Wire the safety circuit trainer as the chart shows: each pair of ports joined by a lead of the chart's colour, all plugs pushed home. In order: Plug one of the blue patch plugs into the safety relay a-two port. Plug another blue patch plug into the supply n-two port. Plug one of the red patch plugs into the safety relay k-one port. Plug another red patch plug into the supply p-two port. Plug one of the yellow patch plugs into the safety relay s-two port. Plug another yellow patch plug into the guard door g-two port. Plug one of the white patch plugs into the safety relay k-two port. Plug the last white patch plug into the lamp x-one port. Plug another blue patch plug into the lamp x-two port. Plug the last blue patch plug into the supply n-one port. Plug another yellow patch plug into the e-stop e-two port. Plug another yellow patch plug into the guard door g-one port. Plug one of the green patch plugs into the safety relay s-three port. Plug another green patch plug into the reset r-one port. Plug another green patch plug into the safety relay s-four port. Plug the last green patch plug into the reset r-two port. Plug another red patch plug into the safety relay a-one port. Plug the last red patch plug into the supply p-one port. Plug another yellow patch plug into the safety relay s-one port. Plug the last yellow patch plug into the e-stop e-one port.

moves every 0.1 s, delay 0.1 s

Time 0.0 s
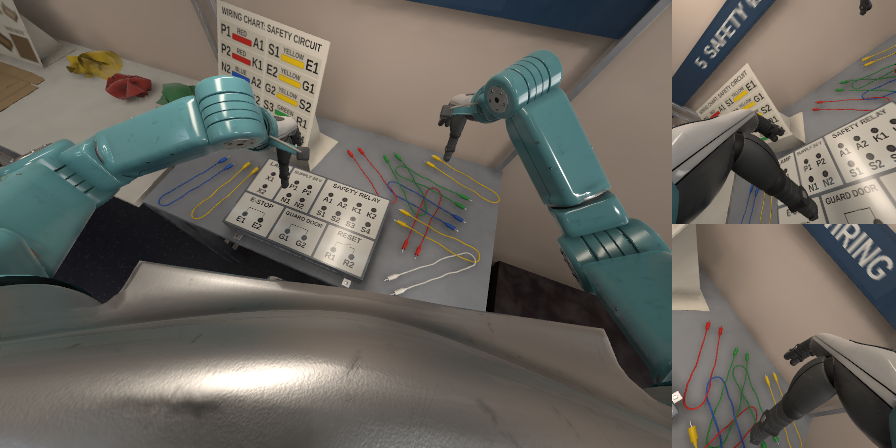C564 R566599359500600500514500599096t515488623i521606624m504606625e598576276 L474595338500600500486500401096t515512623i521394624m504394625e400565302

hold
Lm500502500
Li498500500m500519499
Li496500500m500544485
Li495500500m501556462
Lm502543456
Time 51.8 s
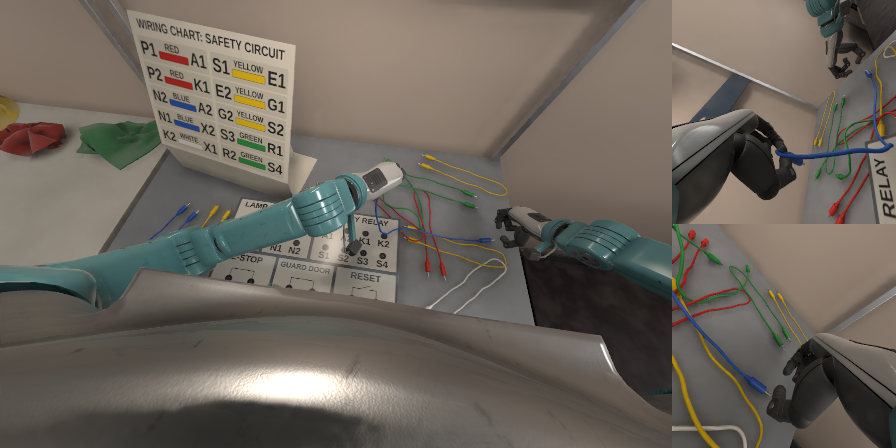C564 R611640313499600500499500600010t517529607i517565608m506544574e632551232 L524601327516582554418541461000t518460606i519442608m506456564e429596284

hold
hold
R496508499500499500500
R492516498500497501500
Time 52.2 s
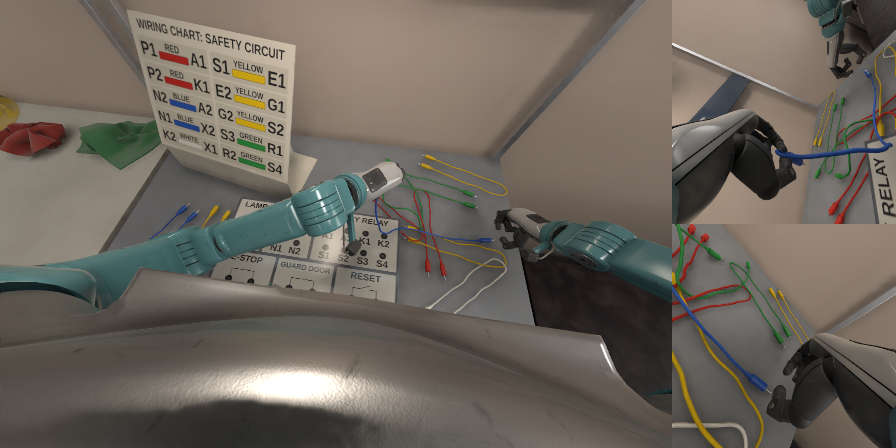C564 R611640313500600500499500600010t517529607i517565608m506544574e632552232 L524601327516582554418541461000t518460606i519442608m506456564e429596284

R492520498500497501500
R495519499500498500500
R498515499
R499511499
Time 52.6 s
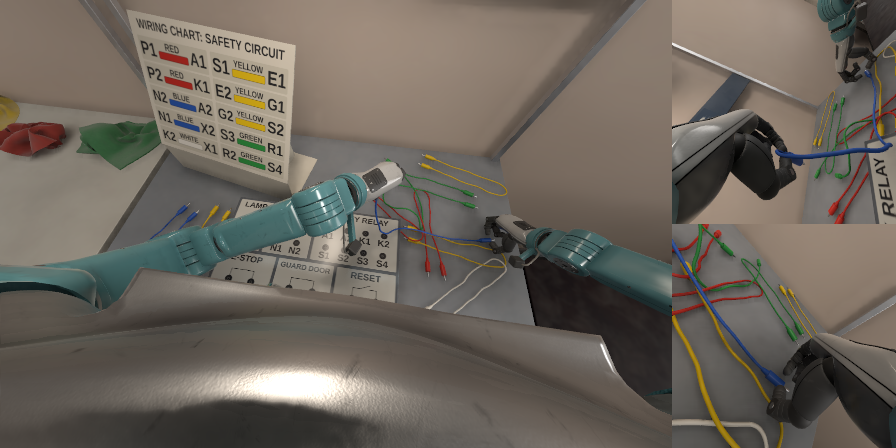C564 R608649312500600500496500600010t517529607i517565608m506544574e630556233 L524601327516582554418541461000t518460606i519442608m506456564e429596284

hold
R500502500
hold
Rt501501500
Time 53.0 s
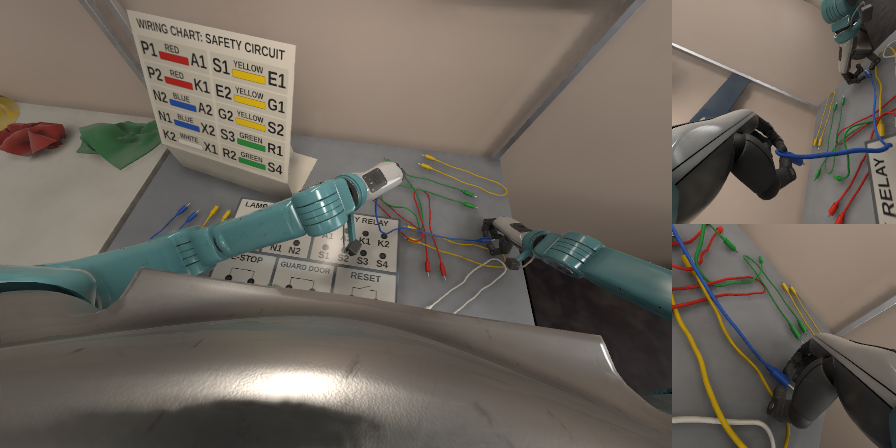C564 R608650312500600500496500600010t517529607i518564608m506544574e629558234 L524601327516582554418541461000t518460606i519442608m506456564e429596284

hold
hold
hold
Rt501504500i501496500 L498501499498499500500
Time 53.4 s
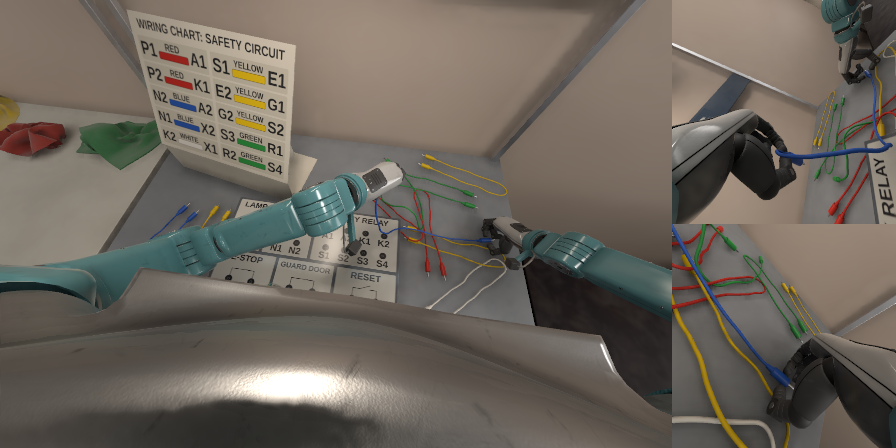C564 R608650312500600500496500600010t517529606i518565608m506544574e629558234 L524601327516582554418541461000t518460606i519442608m506456564e429596284

Rt501505500i501495500 L497502498497499501500
Rt500505500 L496503497497500502500
Ri500495500 L495503497497500502500
Ri500495500 L495503497496500501500
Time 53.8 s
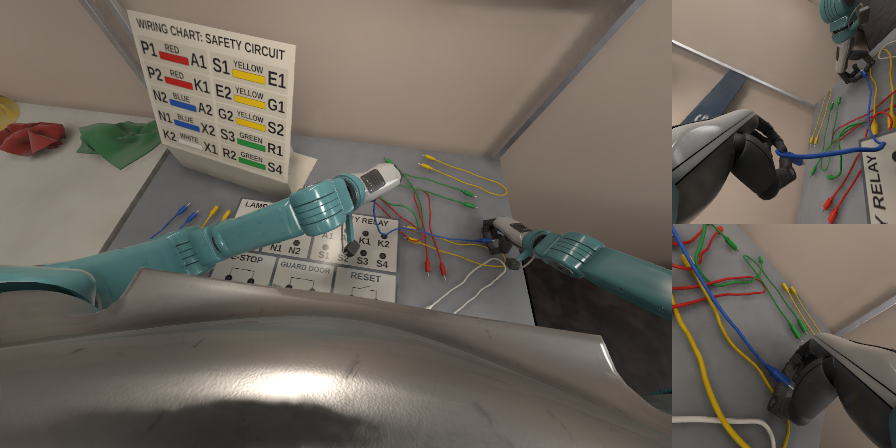C564 R608650312500600500496500600004t518533607i518560608m506544574e629558234 L523602326514585551417539459000t518460606i519442608m506456564e428596284

R500500500t500499500i500499500 L495504497496500501500
R499496500t501502498i501496498 L495505497496499502500
R497490500499500501500t501506497i501493496m500500497e503491501 L494505496495499503500t500497498
R493485500499499505500t501509496i502491495e505485501 L493505495494499502500
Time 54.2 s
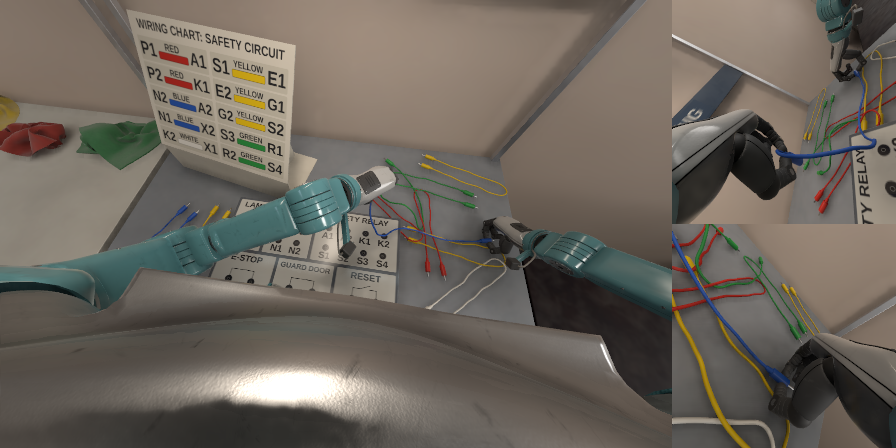C564 R608649312500600500496500600002t518533606i519558608m506544574e629558233 L520604324512588546417534456000t518460606i519442608m506456564e427596284

R489483499498498509500m500500497 L492505495494499502500
R483481498495497513500i502492496m500500497 L493506495494499502500
R478478497494497516500i501492496m500500497 L493506495495499502500
R475478497494497518500m500500497 L493506496495499502500
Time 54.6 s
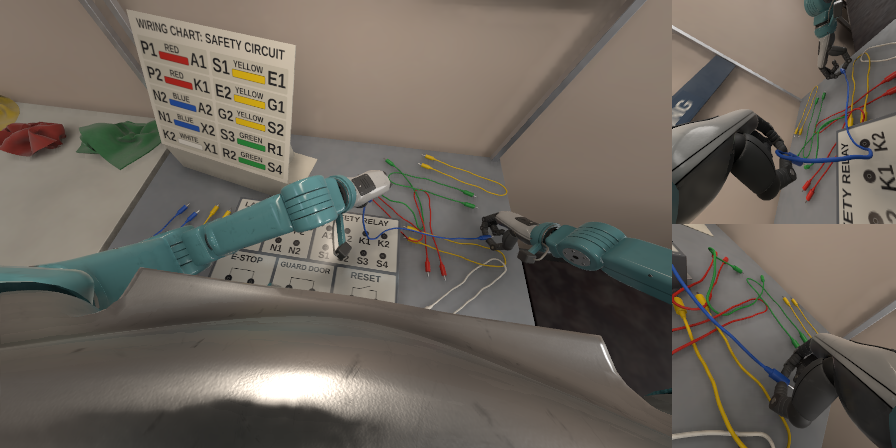C564 R603643311488599496493503600001t518534606i520556607m506544570e631552234 L517606322509591540416529453000t517460606i519443608m506456564e426596283

R473480497494497518500t501508496m500500497 L493506496494499502500
R472481498494498518500 L493506496494499502500
R471482497493498518500m500500497 L493506495494499502500
R471482497493498517500 L493507496494499502500
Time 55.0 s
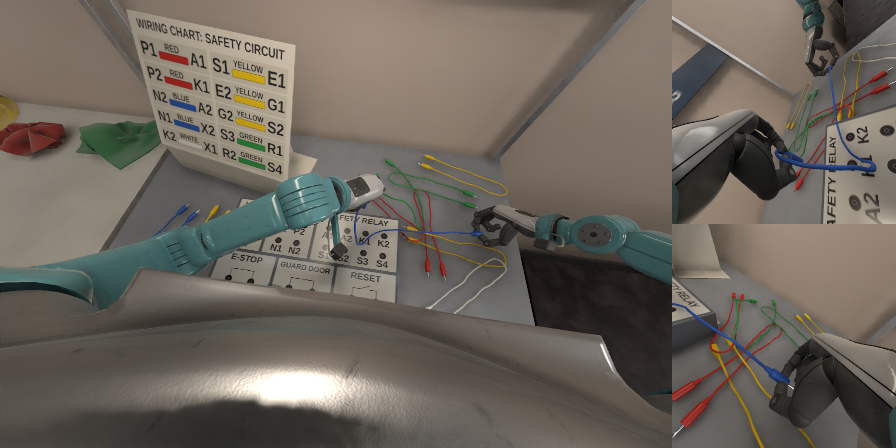C564 R589633309461591485487510599001t518534606i519556608m506544566e632548235 L514609320505595531416521449000t518460606i519443608m506456564e425596283

R471483497493498517500 L494507496494499502500
R471484497492499517500m500501498 L494508496494498502500
R471484497492499517500 L494508496494498502500
R471484497492499517500 L494508496494498502500
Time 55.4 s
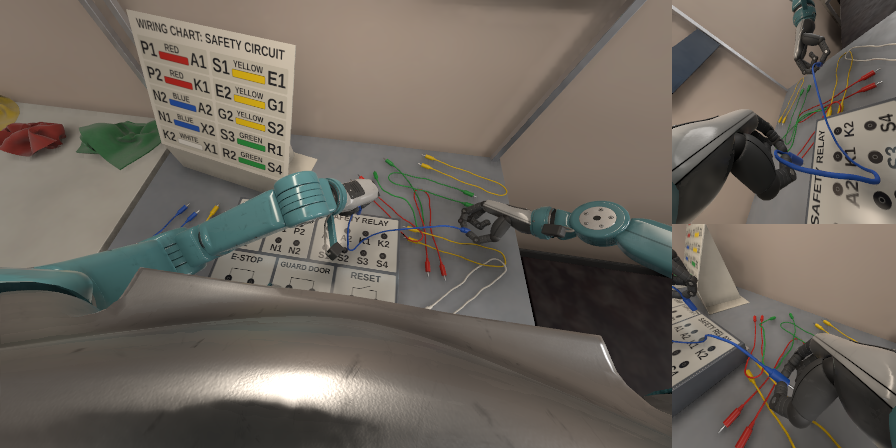C564 R576625308441576475481517597001t518534606i519557607m506544564e631550237 L511612318502597523417514446000t517460606i519443608m506456564e424596282

R471485496492500516500 L494508496494498502500
R470486496492500516500 L494508497494499501500e496498501
R471486497492500516500 L495507498495499501500
R471486497491500516500 L496506498496499501500
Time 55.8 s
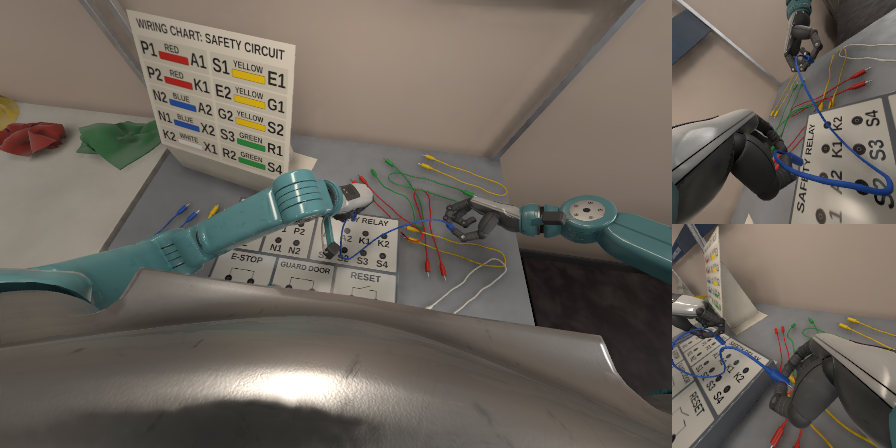C564 R563618306425557467476523594001t518534606i519557607m506545563e630553239 L508616316500599514418508443000t517460606i519443608m506456564e422596282

R471486497491501515500 L497506498496499501500
R470487496491501515500 L497506498496498501500
R470487496491501514500 L497506498496498501500
R471487496491502514500 L498506498
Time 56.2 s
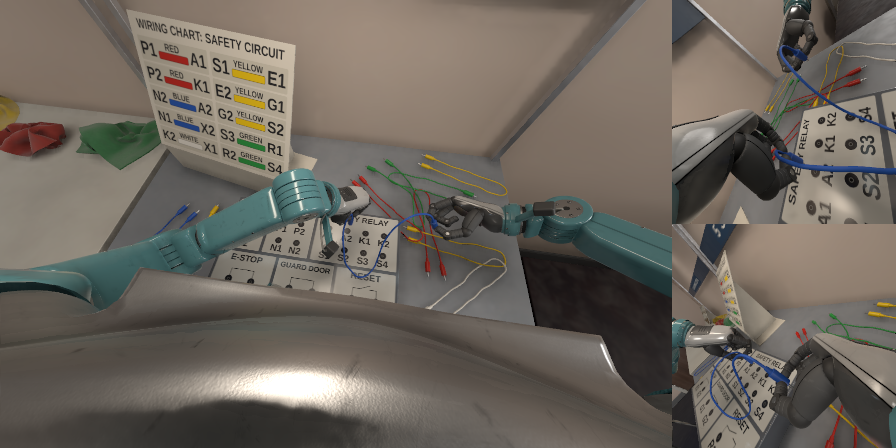C564 R550611304414534461471529591001t518534606i519556607m506545563e628558242 L507618315498600508419503441000t517460606i519443608m506456564e422596282

R471487496491502514500 L499505499499500500500
R470487496491502514500 L500504499
R471488497491502514500 L500504500
R478490497493502511500e492516498 L499505500
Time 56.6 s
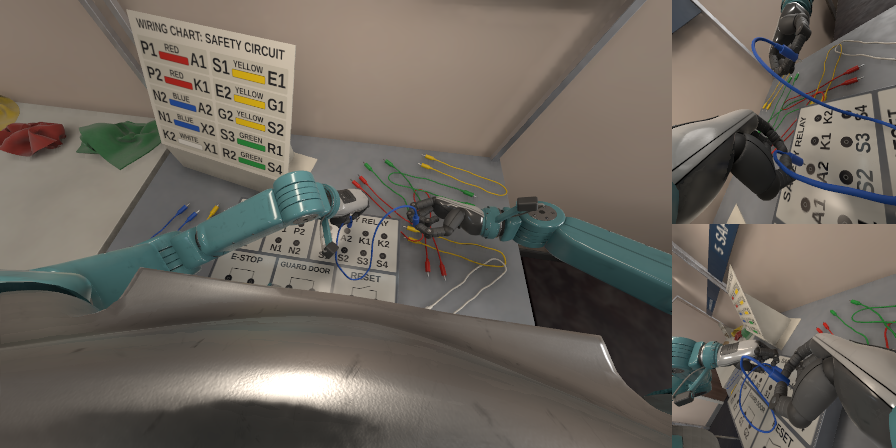C564 R537604302409511461467535587001t518534606i519556607m506545563e626564244 L507621314498600507420502441000t517460606i519443608m506456564e421596281

R486494498495502507500e494513496 L499504499
R493497499497501503500e496508497 L499503499
R497499500e498505498
hold
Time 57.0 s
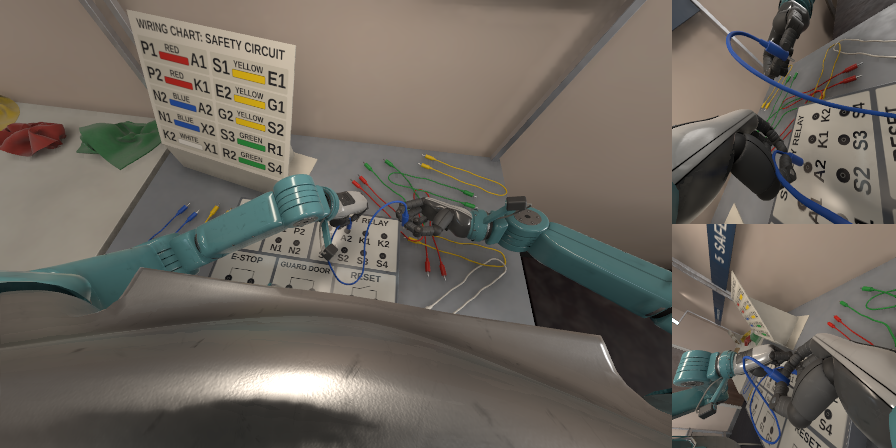C564 R532602302407500462465538586001t518534606i519556607m506545563e623569243 L506622314498600507419502441000t517460606i519443608m506456564e421597280

hold
hold
hold
hold
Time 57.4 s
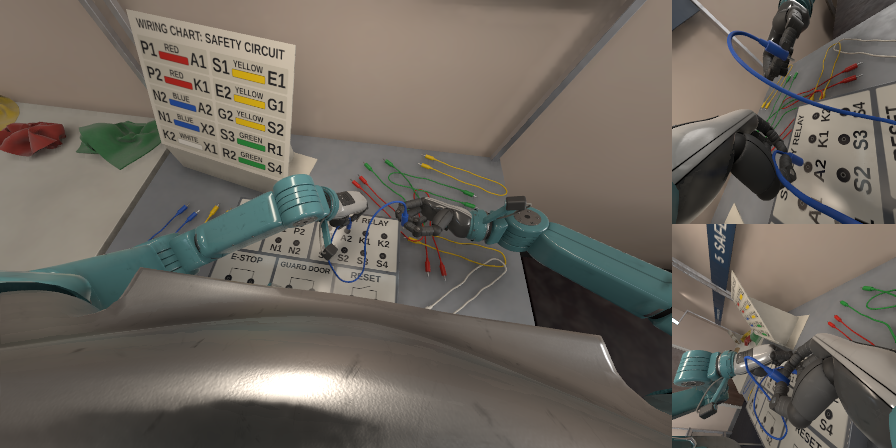C564 R531601302407500462465538586001t518534606i519556607m506545563e623569243 L506622314498600507420502441000t517460606i519443608m506456564e421597280

L499502500501500500500
L498505500
L498506500501500500500
L499505501
L500505500
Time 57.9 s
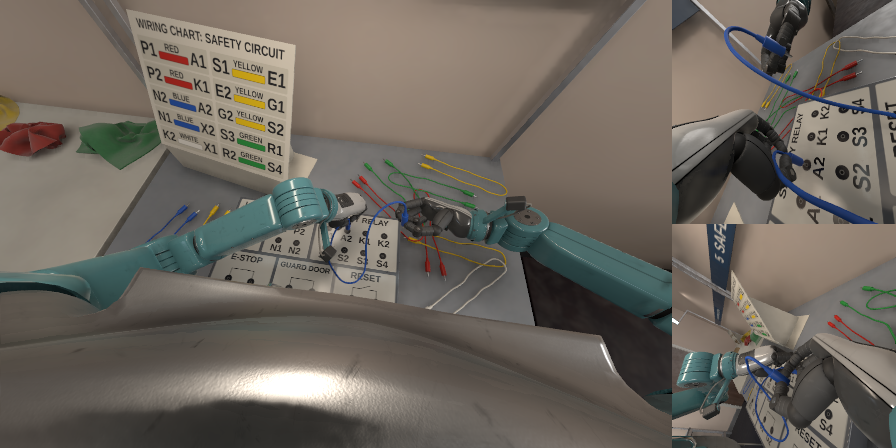C564 R531601302407500462465538586001t518534606i519556607m506545563e623569243 L506624314498600508420503441000t517460606i519443608m506456564e420597279

L500504500
L500503500
hold
Lt501495498i500504498
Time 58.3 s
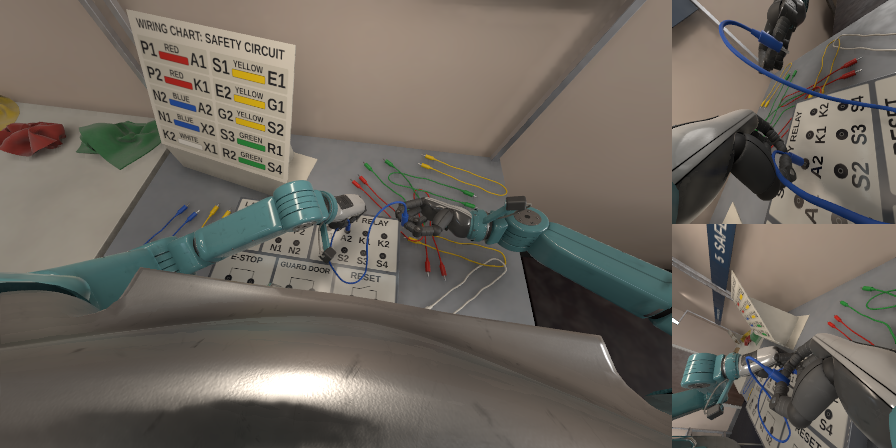C564 R531601302407500462465538586001t518534606i519556607m506545563e623569243 L506625314498600508420503441000t517460606i519443608m506456564e419597278

Lt501495497i500505497
Lt501494497i501506497
Lt501493496m500499499
Lt501492496i501507496
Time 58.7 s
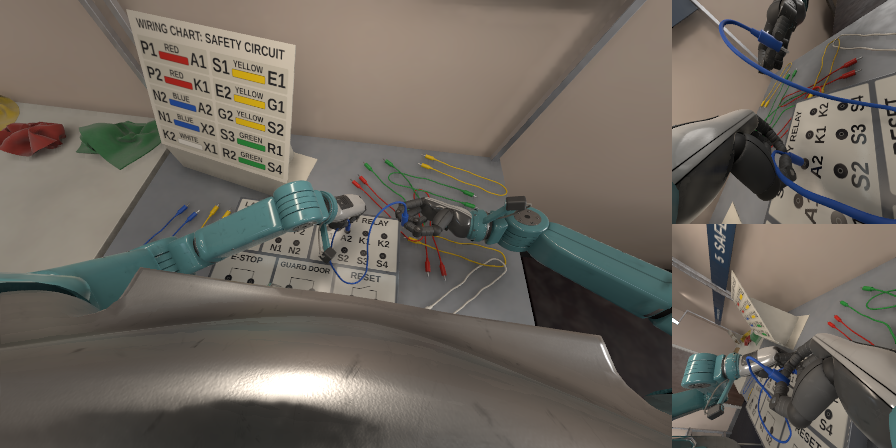C564 R531601302407500462465538586001t518534606i519556607m506545563e623569243 L506625314498600508420503441000t517460606i518443608m506456564e419597278

Lt501491495i501508495
L500502500
L500503500i502508496
L500504500
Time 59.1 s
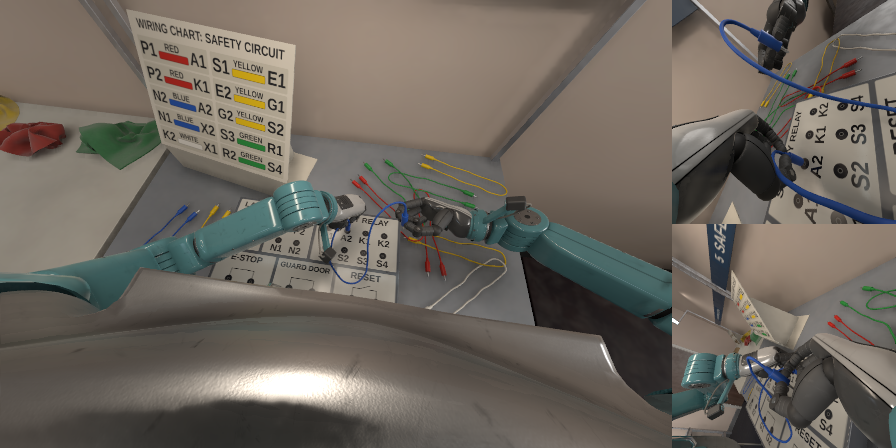C564 R531601302407500462465538586001t518534606i519556607m506545563e623569243 L505625314498600508420503441000t517460606i518443608m506455563e419597278

L500504500500500500500
hold
hold
hold
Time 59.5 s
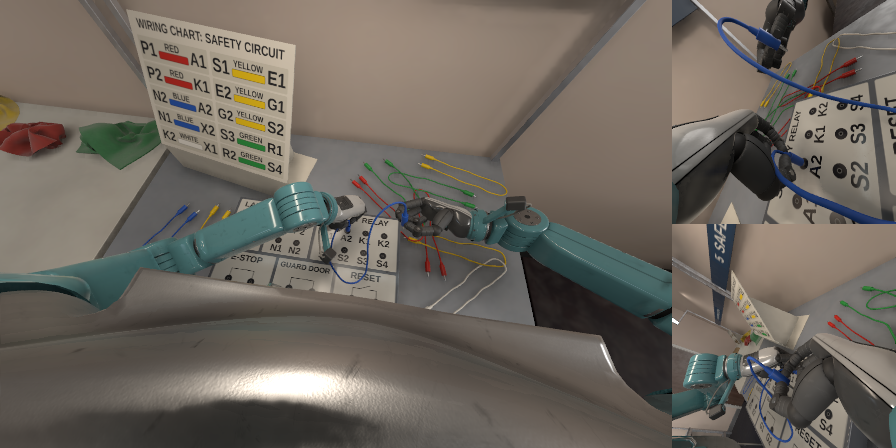C564 R531601302407500462465538586001t518534606i519556607m506545563e623569243 L506626314498600508420503441000t517460606i520443608m506455563e419597278

hold
L500502500497500499500t502488493i501512493
L499503500494500497500t503486492i502513492
L499506500495500497500
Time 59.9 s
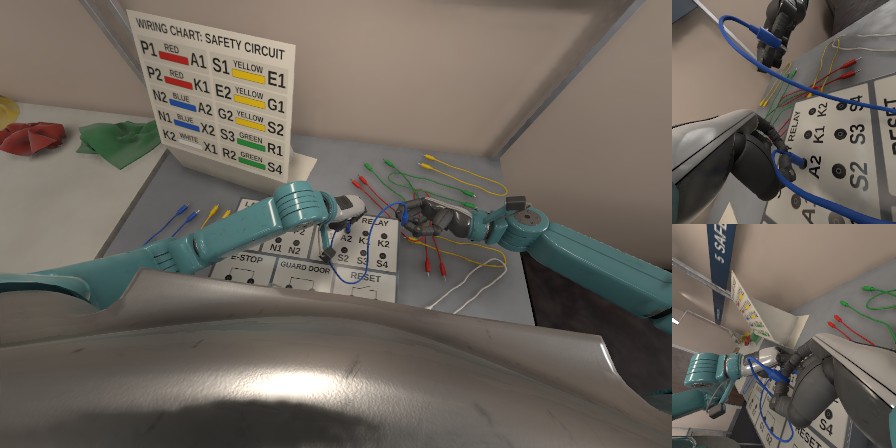C564 R531601302407500462465538586001t518534606i519556607m506545563e623569243 L506626314499600505420503441000t517460606i520443608m506455563e419597278

L499509499497500499500
L499511499498500500500
L499514499
L499515499
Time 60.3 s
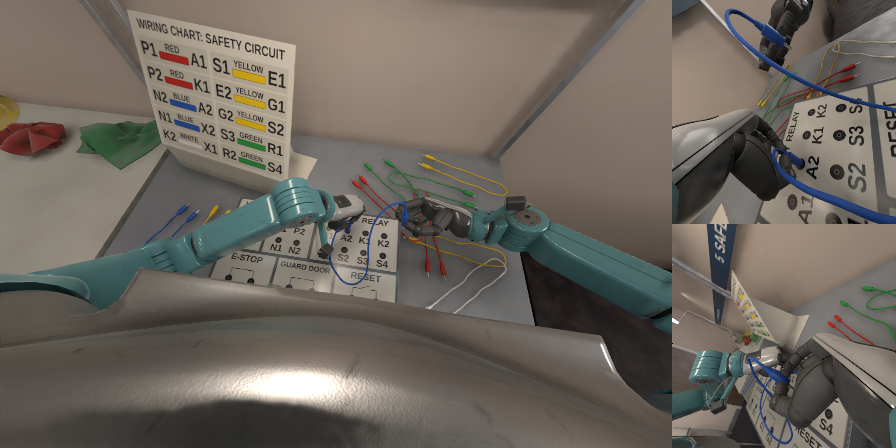C564 R531601302407500462465538586001t518534606i519556607m506545563e623569243 L506627315502600502420503441000t517460606i518443607m506455563e418597278

L499516499
L499516499
hold
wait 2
L498515498
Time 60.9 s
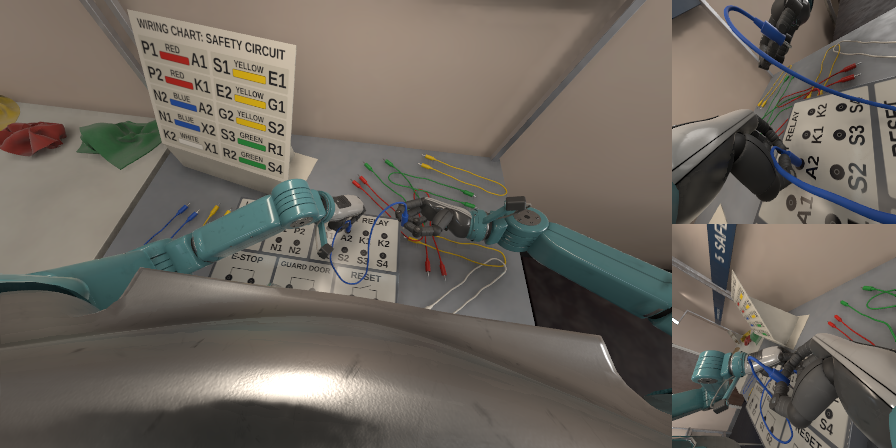C564 R531602302407500462465538586001t518534606i519557607m506545563e623570243 L506628315503600502420504441000t517461604i519442606m506455563e418597278

L497514498
L496515498
L496516498
hold
hold
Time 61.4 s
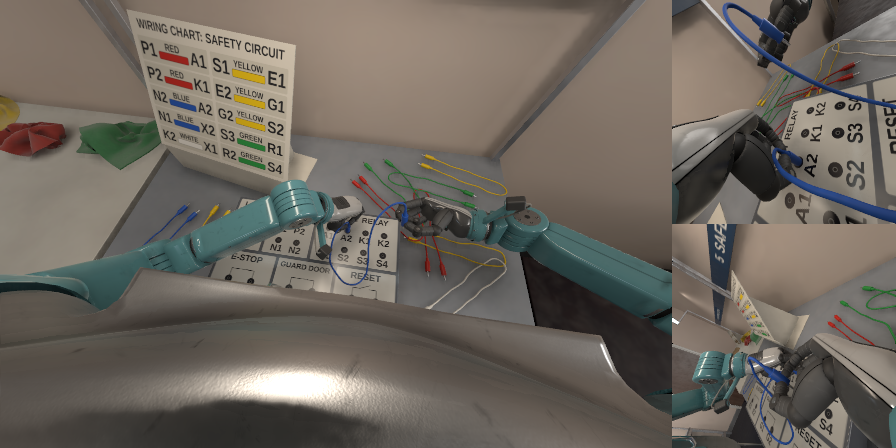C564 R531601302407500462465538586001t518534606i519557607m506545563e623570243 L505629315503600502420503441000t517461605i519442606m506455563e417597277

hold
hold
hold
L498506499t501492496i501508497
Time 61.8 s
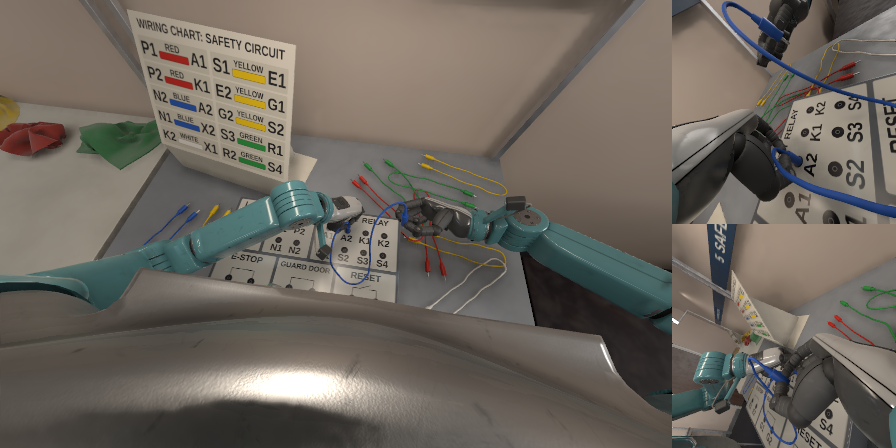C564 R531601302407500462465538586001t518534606i519557607m506545563e623569243 L505629315503600502420504441000t517461605i519442606m506455563e417597277

Rt501507497 L498501499t500499500i500501500
L499497499t500501500i500499500
L499494499t500502500i500498500
Rt501506497 L499486499t500504501i500498500
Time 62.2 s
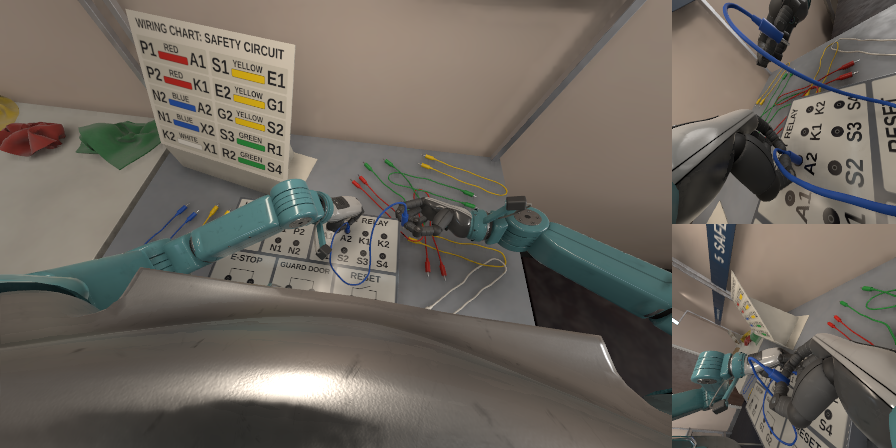C564 R531601302407500462465538586001t518534606i519556607m506545563e623569242 L505628314501600501420502441000t517461605i518441607m506455563e417597277

R498500500i501493496 L500478500500501500500t500504501i500498499
R490499501 L501471501497503498500t500507501i499495500m500501504
R479498503 L501466502494505497500t500507501i499495501m500501506
R469498505 L501461503491508495500t500507501
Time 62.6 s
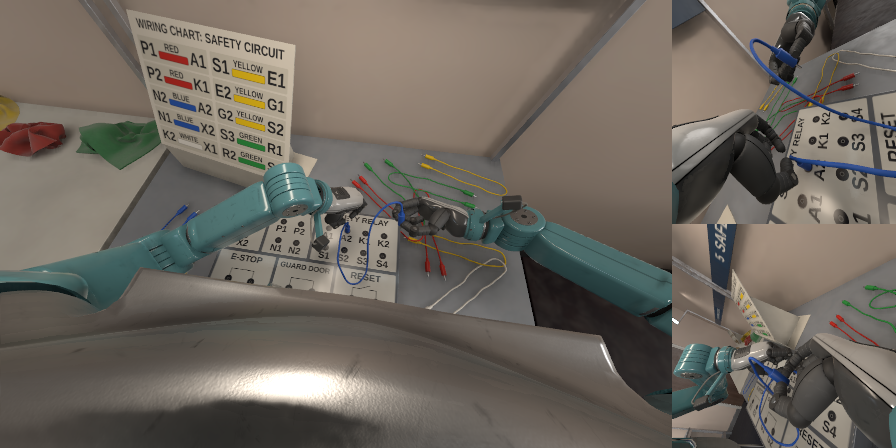C564 R528601302407500462465538586001t518534606i519556607m506545563e622570243 L505618314503600498418502443005t517467606i518438606m506455565e418595281

R462499506 L502458502488510494500t500504500m500500506
R460502506 L502457502487511494500m500500505
R462506505 L502459502487511494500m500501505
R472510503 L503469500490509496500
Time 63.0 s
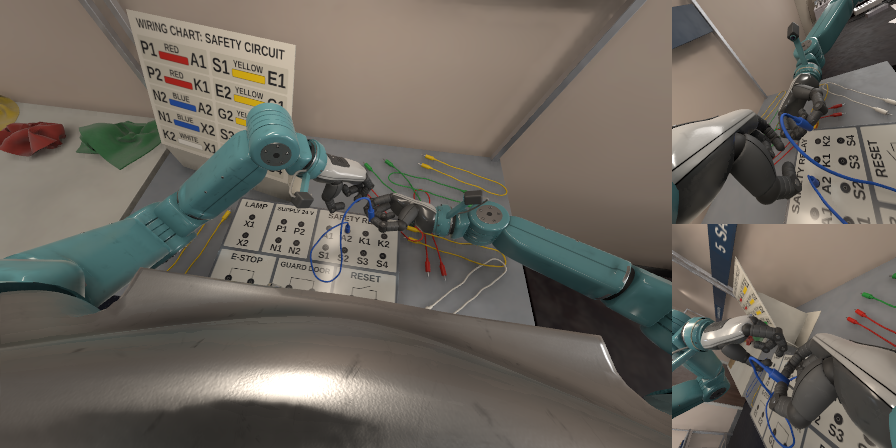C564 R513601304407500462465538586001t518534606i519556607m506545563e617575251 L506600314510598481411500455011t517472606i518435607m506456572e420589291

R485512502 L503481498493506497500
R494508501 L502492498496503499500
R499504500
L500501500
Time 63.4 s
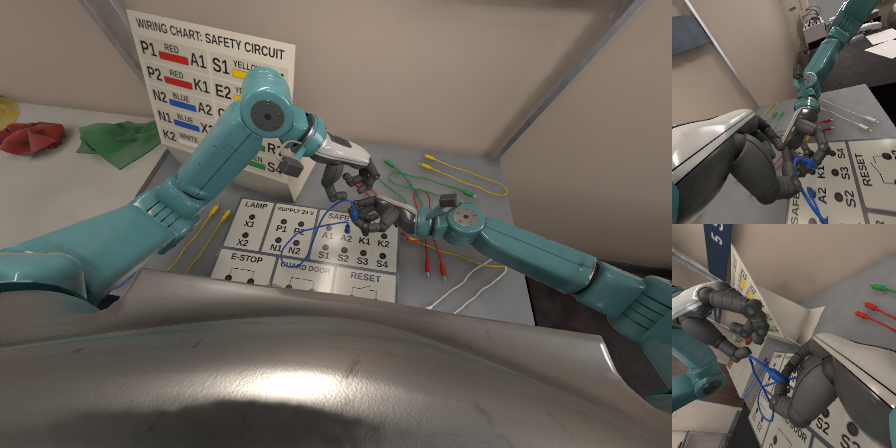C564 R506605305407500462465538586001t518534606i519556607m506545563e611579255 L507593313511595472407500462011t517472606i518435607m506457574e422586296

hold
L500501500
hold
hold
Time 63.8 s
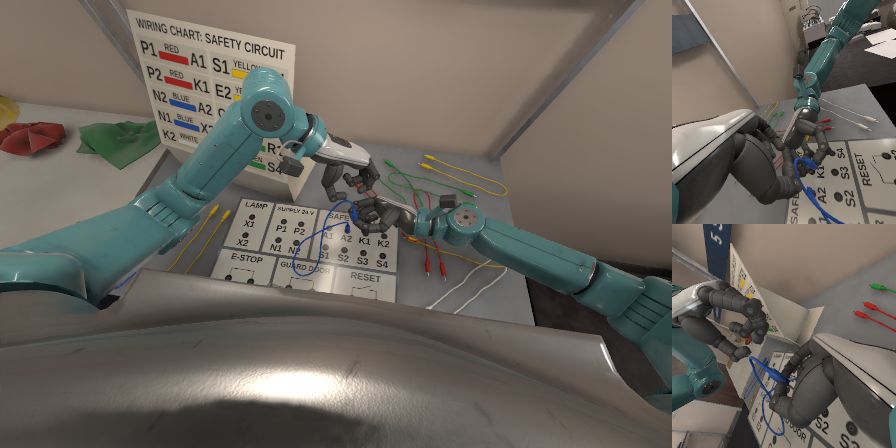C564 R507605305407500462465538586001t518534606i519556607m506545563e611579255 L507593313511595472407499462011t517472606i518435607m506457574e423586296

hold
hold
hold
hold
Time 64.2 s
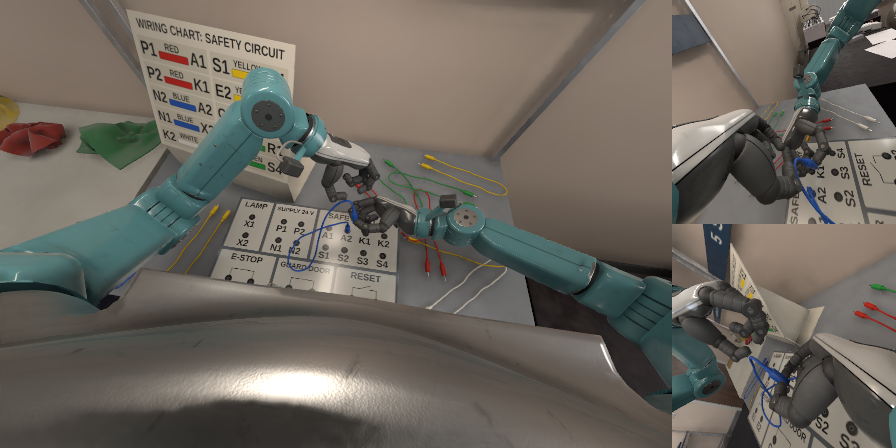C564 R507605305407500462465538586001t518534606i519556607m506545563e611579255 L507593313511595472407499462011t517472606i518435607m506457574e422586296

hold
L501506496501499497500
L501511492503498495500
L500513490504498495500
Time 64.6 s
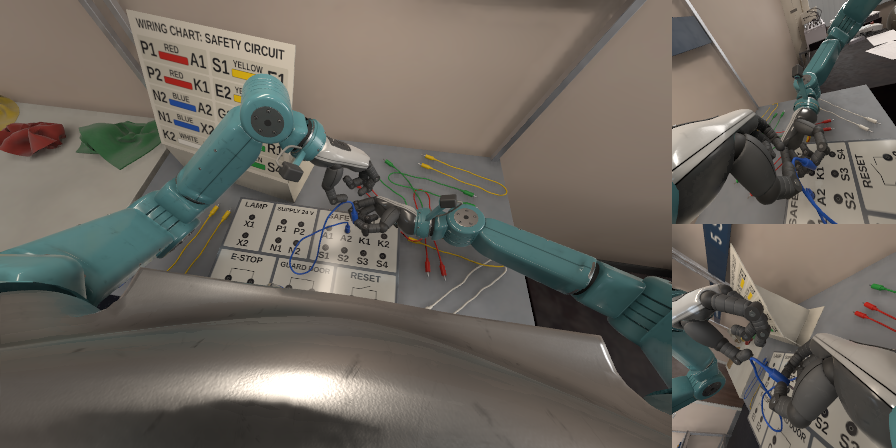C564 R507605305407500462465538586001t518534606i519556607m506545563e611579255 L507595312514595473408502461011t517472606i518435607m506457574e422587295

L500512489503499496500
L501511491502499497500
L502509494
L501506497500500500500t501500501
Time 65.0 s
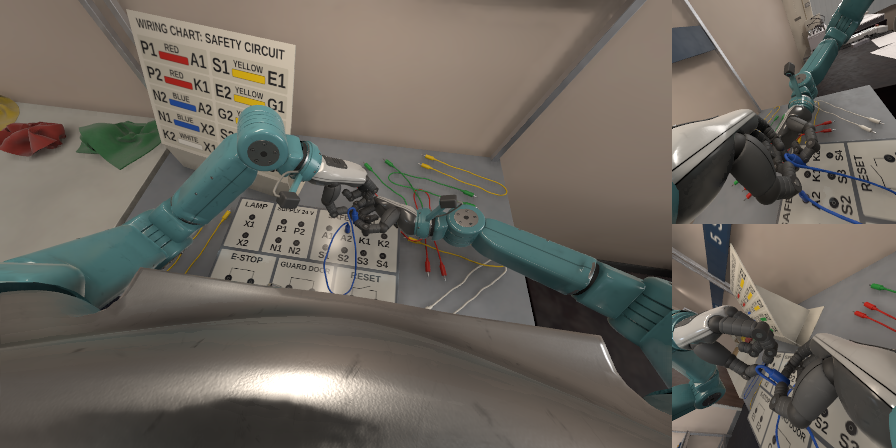C564 R507605305407500462465538586001t517534606i519556607m506545563e611579255 L508599309519595477409509460011t517472606i518435607m506457574e418591288

hold
hold
hold
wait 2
Lt500494500i500504501
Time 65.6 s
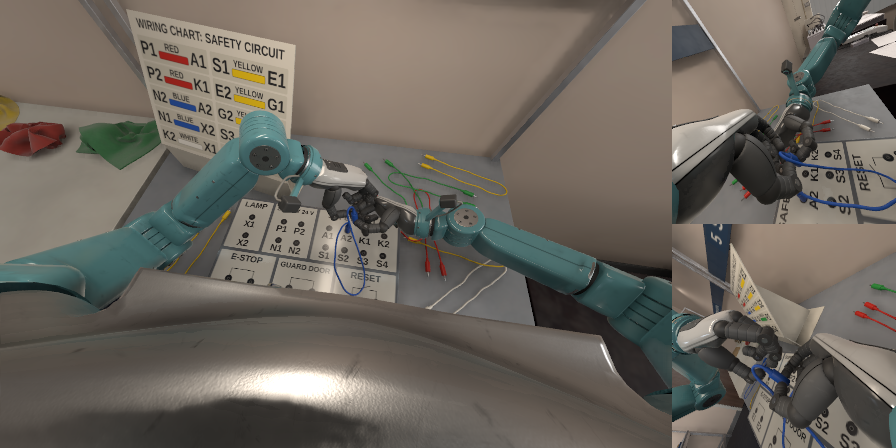C564 R507605305407500462465538586001t517534606i519556607m506545563e611579255 L508600308519595477409509460011t518472607i518435607m506457574e418591287

hold
Li501505500
Li501506500
Li501506500
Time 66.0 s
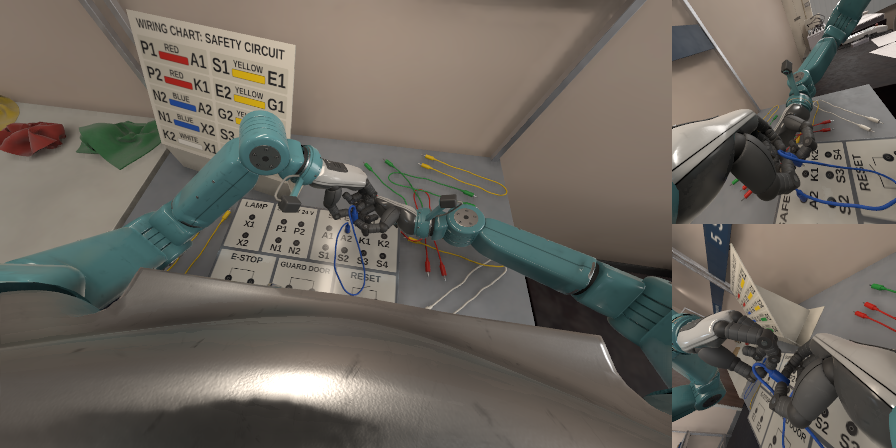C564 R507605305407500462465538586001t518534606i519556607m506545563e611579255 L508600308519595477409509460004t518467607i518439608m506457574e418591287

Lt500499500i500505500
Lt500498499i500500499
Lt500497499
Lt500497500
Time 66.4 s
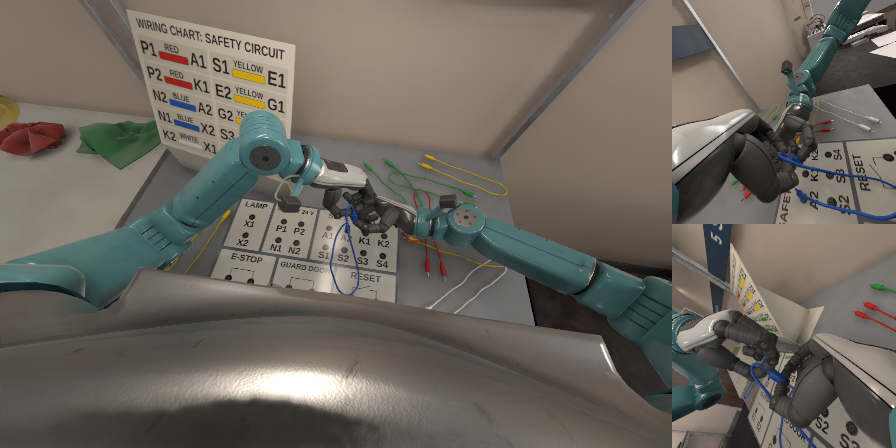C564 R507605305407500462465538586001t518534606i519556607m506545563e611579255 L508600308519595477409509460000t517465607i518443608m506457574e418591287

Lt500497500
Lt500497500
Lt500496500
hold
Lt501501500
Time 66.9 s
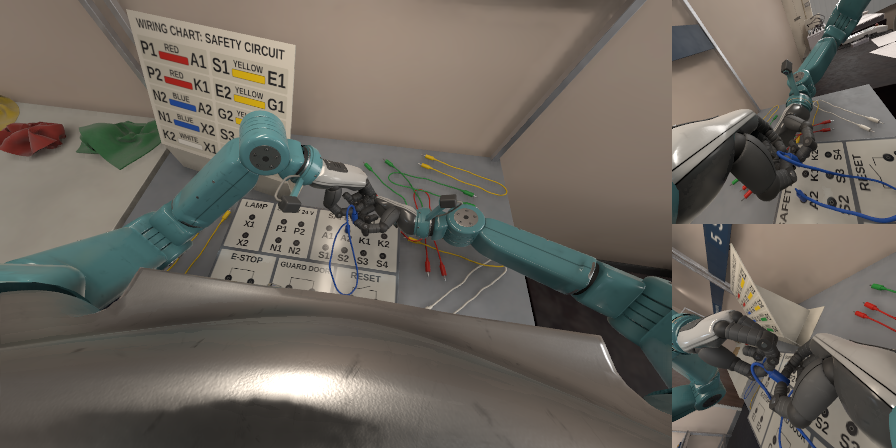C564 R507605305407500462465538586001t518534606i519556607m506545563e611579255 L508600308519595477409509460000t517461607i518442608m506457574e418591287

Lt501498498i501504499m500500499
Lt501494495i501508496m500500497
Lt501490494i501510495
Lm500500497
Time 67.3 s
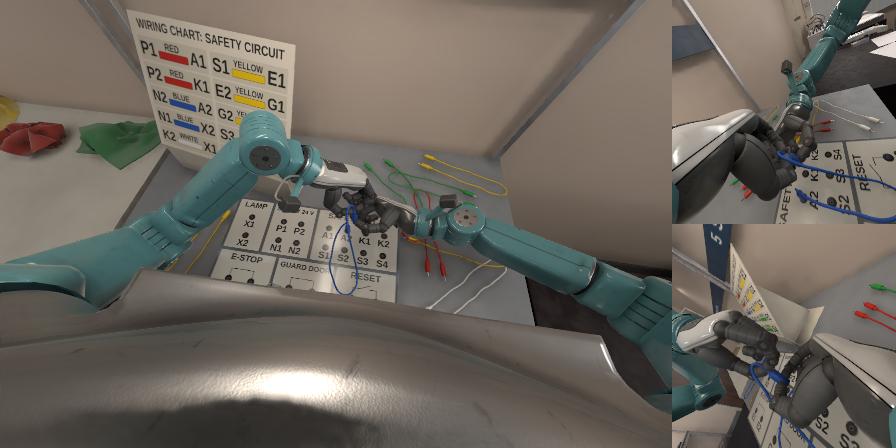C564 R507605305407500462465538586001t518534606i519556607m506545563e611579255 L508600308519595477409509460000t518461606i519443608m506457573e418591287

Li502509495m500500497
Lm500500497
Lm500500497
Lm500500497
hold
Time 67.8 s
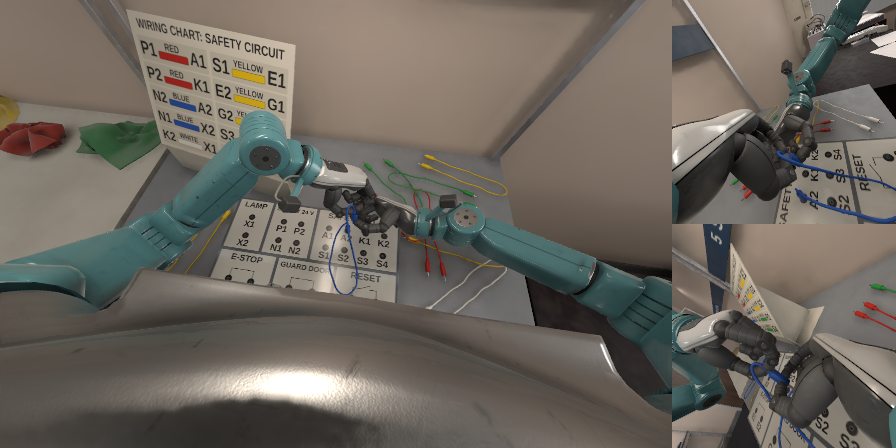C564 R507605305407500462465538586001t518534606i519556607m506545563e611579255 L508600308519595477409509460000t518461606i519443608m507457568e418591287

Lm500500497
hold
Rt500503498i501496498
Rt500501500i500499500 Lm500499498
Rt500499500i500501500
Rt500498500i500502500
